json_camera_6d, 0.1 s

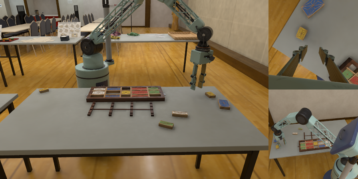R 424 -29 1315, -2 91 41, -85 20 -48, 58. Base. Camera 585, 0 -91 -41
{"arm": {"position": [0.424, -0.029, 1.315], "rotation": [0.523, 0.357, -0.774, -0.852, 0.200, -0.484], "gripper": 0.058}, "base": [0.000, 0.000, 0.000]}

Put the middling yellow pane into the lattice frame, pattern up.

{"arm": {"position": [0.470, -0.022, 1.307], "rotation": [0.375, 0.372, -0.849, -0.927, 0.154, -0.342], "gripper": 0.058}, "base": [0.000, 0.000, 0.000]}
